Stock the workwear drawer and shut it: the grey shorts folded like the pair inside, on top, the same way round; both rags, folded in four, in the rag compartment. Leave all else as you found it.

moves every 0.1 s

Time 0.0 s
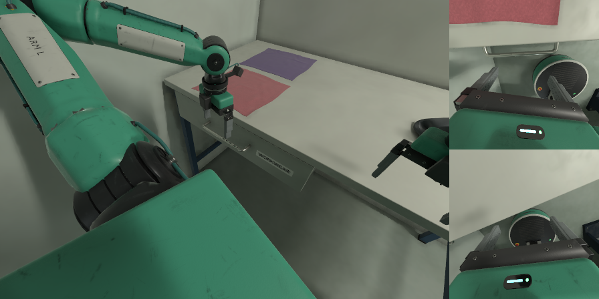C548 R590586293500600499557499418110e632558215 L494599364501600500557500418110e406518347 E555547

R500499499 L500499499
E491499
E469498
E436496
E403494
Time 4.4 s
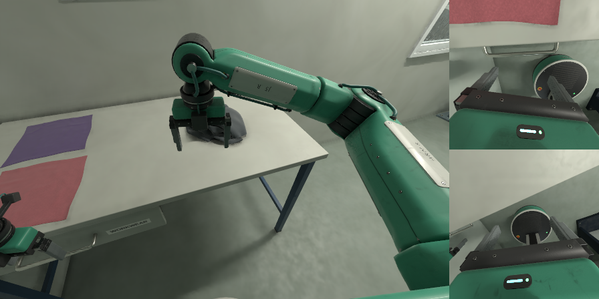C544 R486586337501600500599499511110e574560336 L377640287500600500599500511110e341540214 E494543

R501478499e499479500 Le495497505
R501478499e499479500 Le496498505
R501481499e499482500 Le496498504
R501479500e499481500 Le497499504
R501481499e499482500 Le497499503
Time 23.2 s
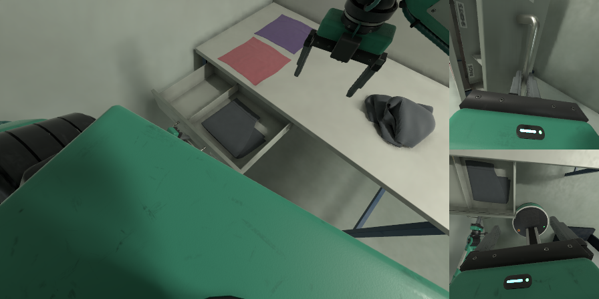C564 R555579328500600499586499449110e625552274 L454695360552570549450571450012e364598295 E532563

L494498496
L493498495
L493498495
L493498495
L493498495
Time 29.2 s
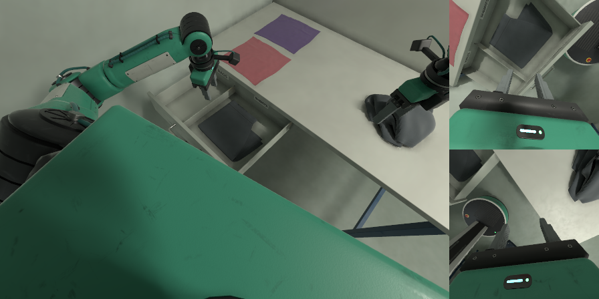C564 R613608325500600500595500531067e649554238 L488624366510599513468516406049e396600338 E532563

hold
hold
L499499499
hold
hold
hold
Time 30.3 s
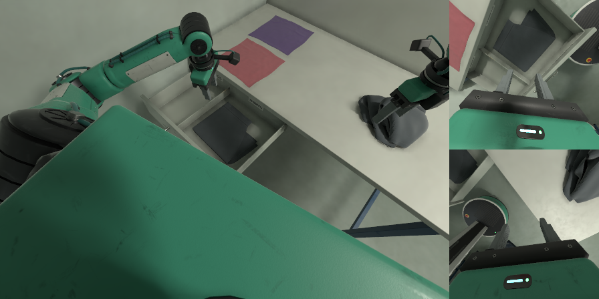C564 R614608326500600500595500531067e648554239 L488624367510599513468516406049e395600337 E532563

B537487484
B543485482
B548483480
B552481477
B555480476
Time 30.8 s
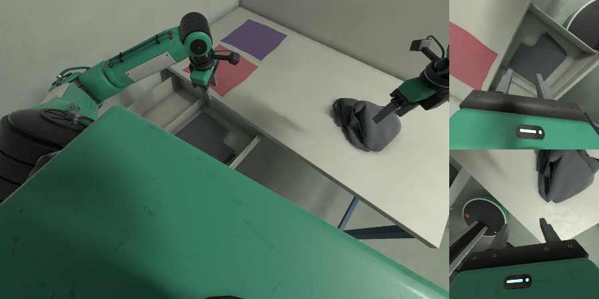C564 R613608325500600500595500531067e646554238 L488624366510599513468516406049e393600335 E532563

B556480475
B557479475
B557479476
B555480477
B552481477
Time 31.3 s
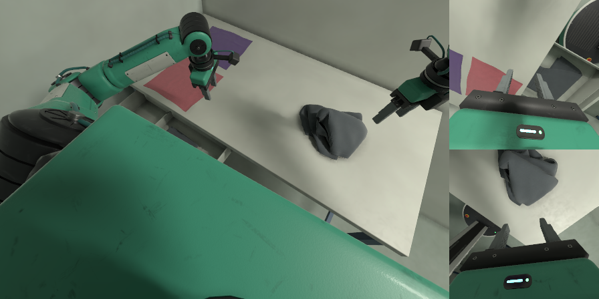C564 R613608325500600500595500531067e646554238 L487624366510599513468515406049e392599335 E532563

B548483479
B543485481
B537487484
B530489487
B523492490
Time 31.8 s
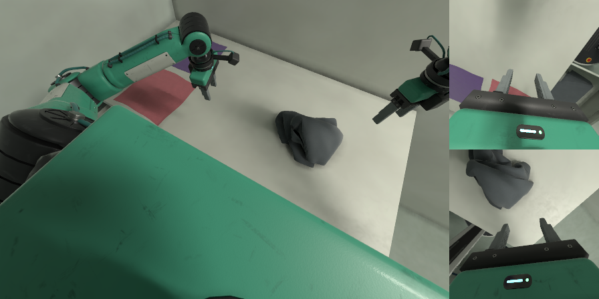C564 R613608325500600500595500531067e647553238 L487624365510599513468515406049e394599336 E531563

B515495493
B507498497
hold
hold
hold
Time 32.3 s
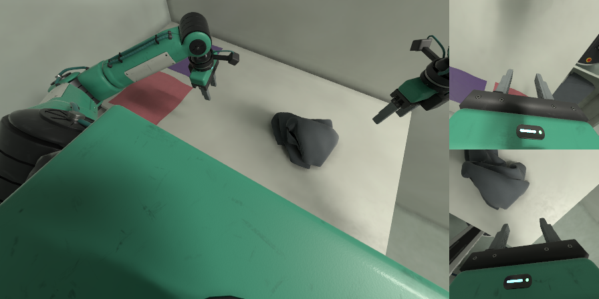C564 R613607325500600500595500531067e649554239 L487624366510599513468516406049e396599338 E532563

hold
E499499
R500499499 E486496
E459488
E427480
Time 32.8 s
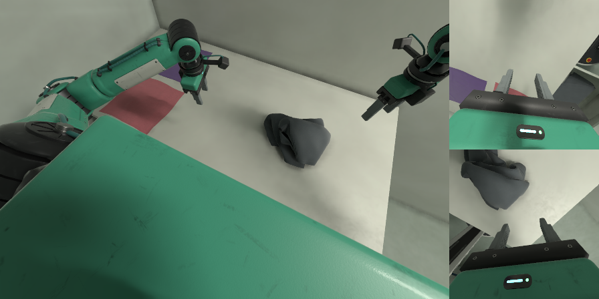C562 R604608335500600500592500540067e647554252 L475624364509599514477516404049e387600328 E526562

E403474
E399473
E415477
E447485
hold
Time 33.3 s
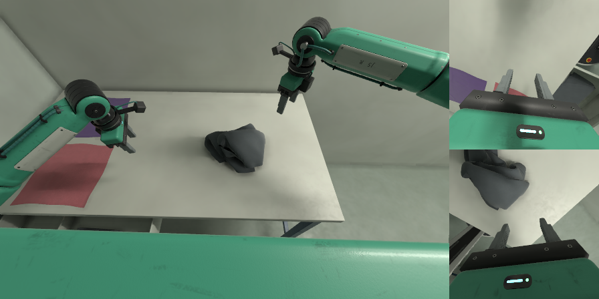C555 R550611367500600500566500575067e624557311 L421627339502599516520516403049e356602269 E501555

hold
hold
hold
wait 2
L515500511499507501506e508497522
L530501524498513501511e519497541
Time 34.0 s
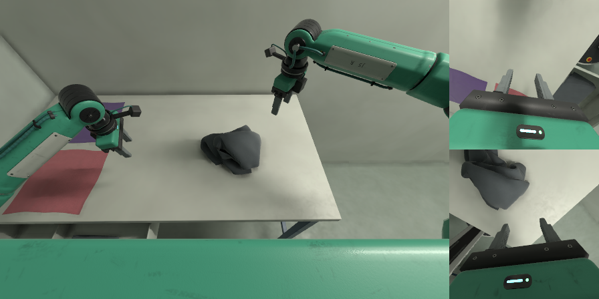C555 R547611368500600500565500576067e623557313 L421627339502599516518515403054e357602270 E500554

L537501530497515502500e524495548
L537501529497515502506e525494545
L535500528498516501500e529496542
L535501528498516501505e527491540
L535501528498515501500e530490539
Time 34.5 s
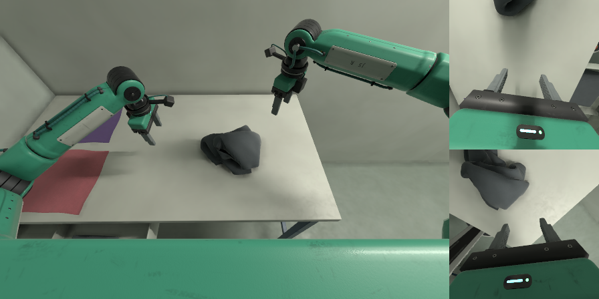C555 R547611368500600500565500576067e623557313 L440628355503600509489509401071e370599293 E500554

L535501529498515501506
L535501529498516501500
L535501528498516502505
L535501528498515502500
L535501528498515501506
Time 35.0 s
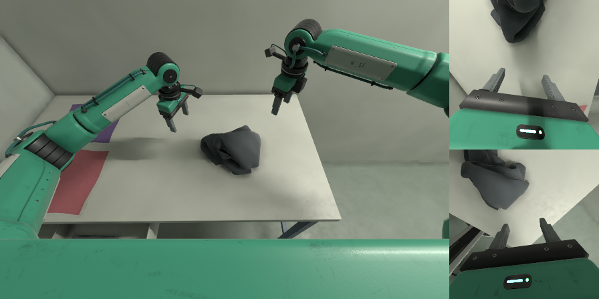C555 R547611368500600500565500576067e623557312 L459629372501600503460503408082e390596311 E500554

L534501528498515501500
L532501527498514501500
L520500516499509501500
L507499505
L499499499
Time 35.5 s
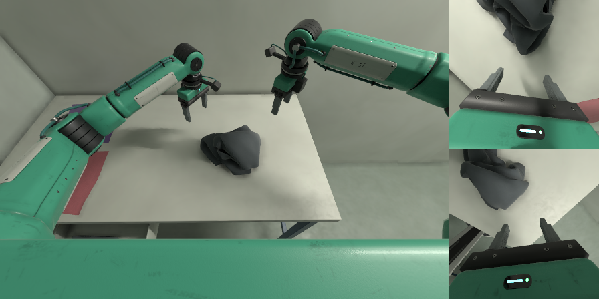C555 R547611367500600500565500576067e622556312 L472630382499600499443499418088e405592320 E500554

hold
hold
hold
L511508506500507500493
L523516513500515500486
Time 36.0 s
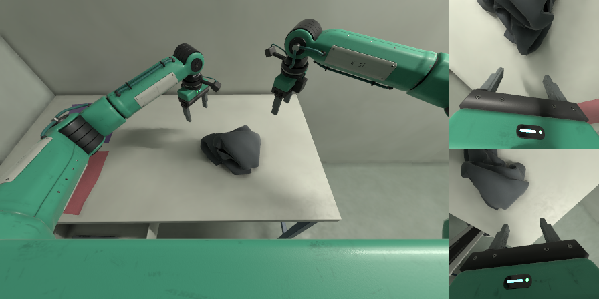C555 R547611368500600500565500576067e623557312 L474631384500600500440500420081e407592320 E500554

L527520515500517500500
L525519514501517500493
L522519512501518499500
L519519509500518499494
L516519506500517500500
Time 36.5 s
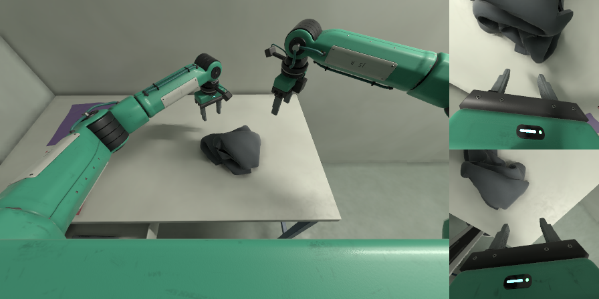C555 R547611368500600500565500576067e622557312 L487643391500600499417500444061e421593324 E500554

L514518503501516500496
L512518501501514499500
L510518500501512499496
L508518499501510500500
L506518498500510500497
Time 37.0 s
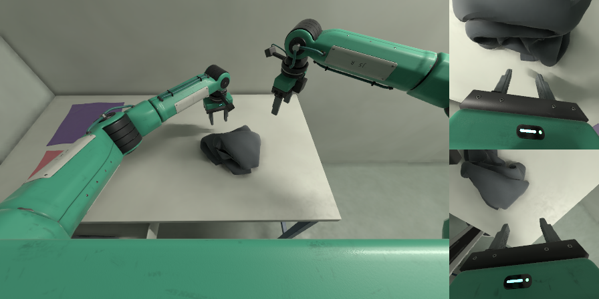C555 R547611368500600500565500576067e622557312 L493653392500600500406500466053e429595324 E500554

L506518497500510500500
L504516497500509500500
L501509498
L499502499501502500500
L499499499
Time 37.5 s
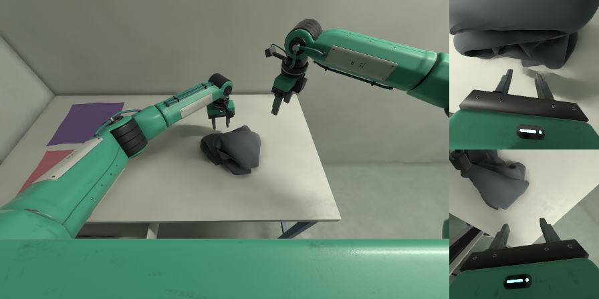C555 R547611368500600500565500576067e622557312 L495660392500600500402500479050e431597323 E500554

hold
hold
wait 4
L499505497500497499500
L499512495499495499500
L500514494499494500500
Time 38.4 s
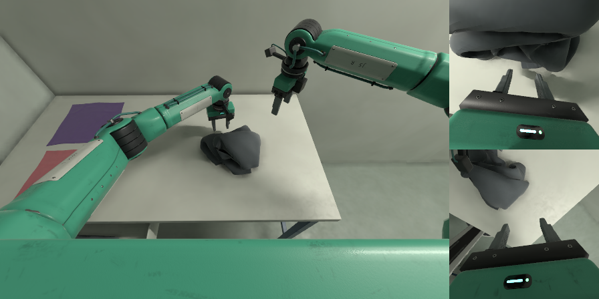C555 R547611368500600500565500576067e622557312 L495663391501600500403501475050e431599322 E500554

L501511495500495500500
L500509494501497500500
L499508493
L500506494
L500506495
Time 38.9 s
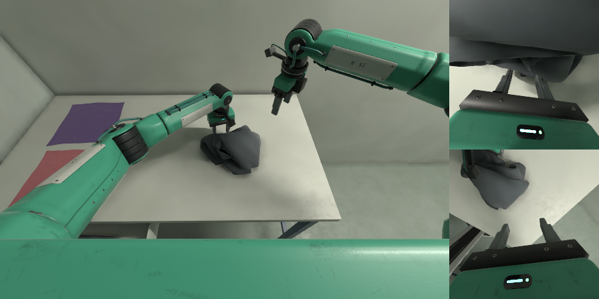C555 R547611368500600500565500576067e622557312 L495668389500600500405500470050e431602321 E500554

L500506497
L499506498
L499505499
L499505499
hold
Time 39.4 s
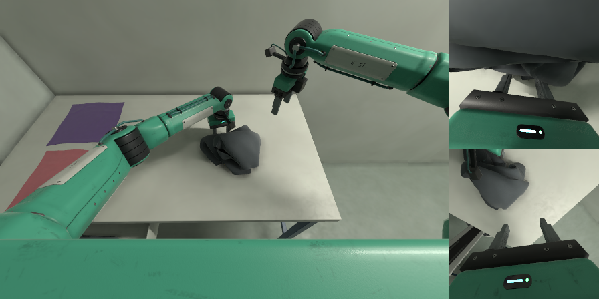C555 R547611368500600500565500576067e622557312 L496672388500600500405500470050e432603320 E500554

hold
hold
hold
hold
L499501498500500499460
L499501498500500499460
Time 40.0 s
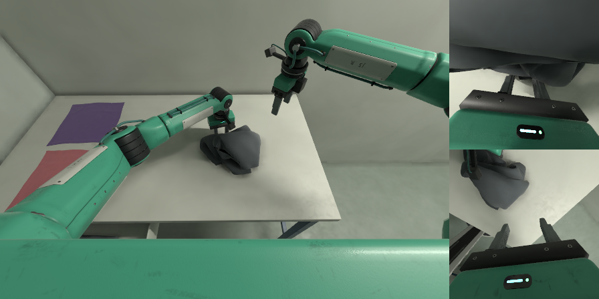C555 R547611368500600500565500576067e622557312 L495672388500600500405500470027e432603320 E500554

L499501498500500500462
L500501499
hold
hold
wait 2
L498496502
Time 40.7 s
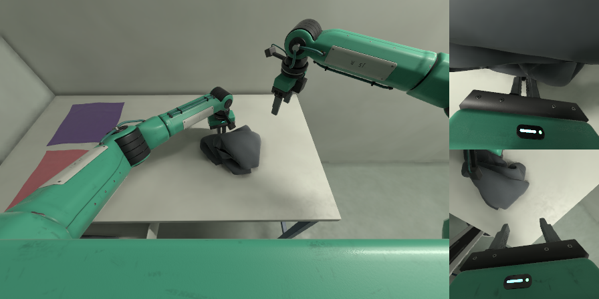C555 R547611368500600500565500576067e622557312 L496671388500600500405500470010e432603321 E500554

L497490505
L495486507
L494484506500499500500
L493484506500497499500e498489505
L491485505500495500500
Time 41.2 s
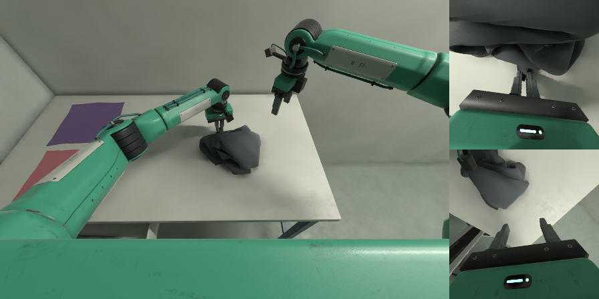C555 R547611368500600500565500576067e622556312 L493664392501600500405500467010e431599322 E500554

L489486505500494500500
L488485505500494500500
L486485505500494500500
L486487504500494500500
L490492501
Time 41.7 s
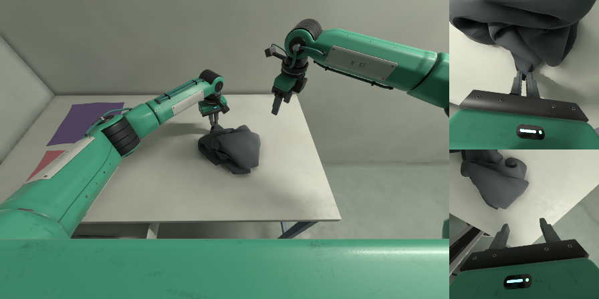C555 R547611368500600500565500576067e622556312 L487658395501600499410500457010e427596323 E500554

hold
L499498499
hold
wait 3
L485490501503495500500
L472481503505490499500
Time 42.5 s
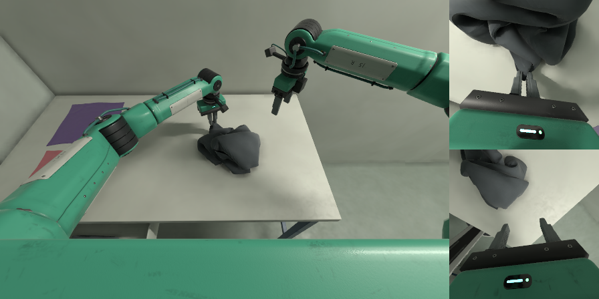C555 R547611367500600500565500576067e622556312 L484656395500600501411501455010e423596323 E500554

L465475503506488499500
L467475502506489499500
L471473502506489499500
L475472501506488499500
L480471500506488499500
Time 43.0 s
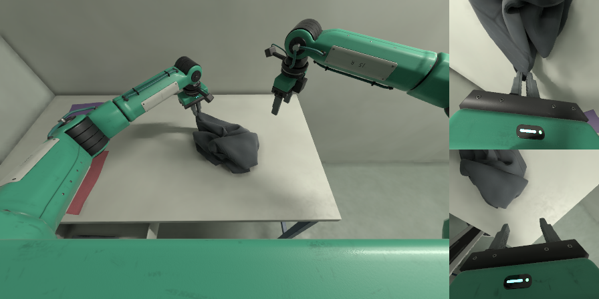C555 R547611368500600500565500576067e623556312 L468642397501599513423509437010e406593319 E500554

L485470500506489499500
L490468500507490498500
L493466499509491497500
L494464497510491496500
L495462496510491496500
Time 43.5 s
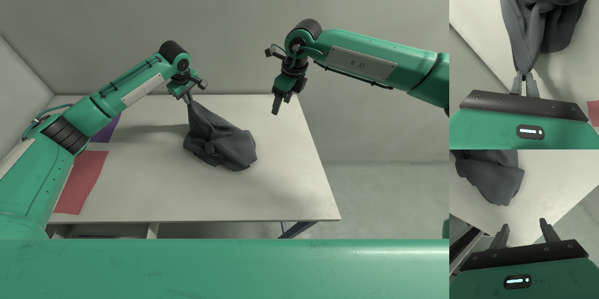C555 R547611368500600500565500576067e623557312 L463625397502596528437523426010e396590317 E500554

L495460494510491496500e485490496
L496459493510491495500e485489496
L496457492510491495500
L496457490510491496500
L497456490511491496500
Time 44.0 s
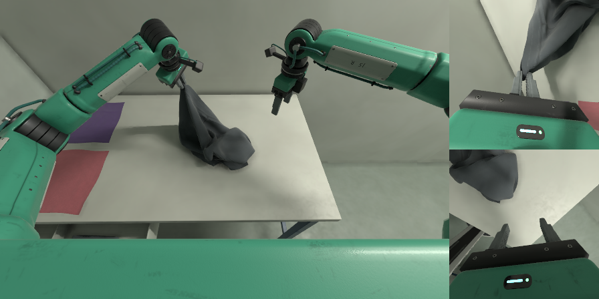C555 R547611368500600500565500576067e623557312 L461603393503589546453542423010e388584315 E500554

L497455490511491496500
L498454489510492496500
L498455489510492496500
L498455490510491496500
L499456490510491495500
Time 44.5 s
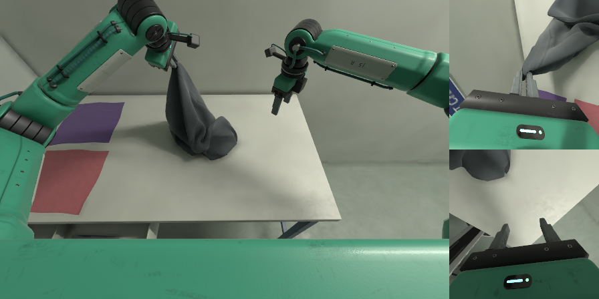C555 R547611368500600500565500576067e623557312 L459579388501578563470560426010e386578315 E500554

L500456490511494495500
L501456490512496496500
L502455490512497496500
L503455490512498496500
L504455490512498496500
